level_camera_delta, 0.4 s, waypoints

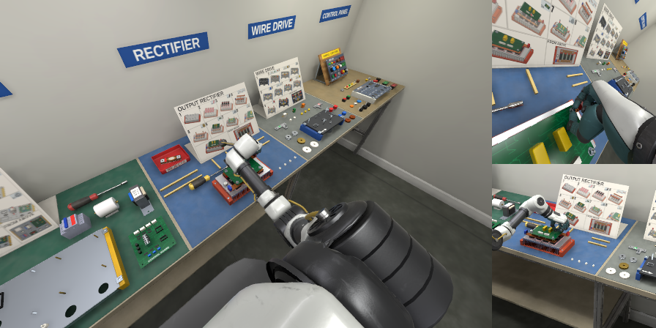R 15 616 597, 2 100 9, 22 -9 97, 0, tips 17 35 106, 18 56 108, 6 44 66, -10 41 59, -22 40 54. Base. Head -40 48. Camera 699, 0 74 67, 100 0 0

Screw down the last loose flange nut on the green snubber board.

R499499500500500500507t500495500i499505500m500500500r500500500l501500501 B500500500
